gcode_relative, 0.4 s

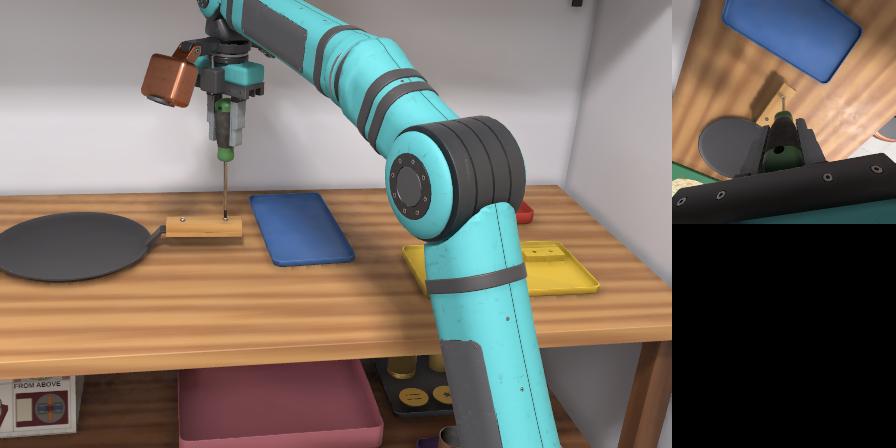R 712 475 200, -2 2 -100, -50 -87 -1, 32. Camera -545 247 636, 91 3 -42, 6 -100 6

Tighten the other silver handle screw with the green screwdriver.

G91 G1 X0.9 Y0.8 Z-1.4 A-0.1 B0.4 C-41.0 S21.8
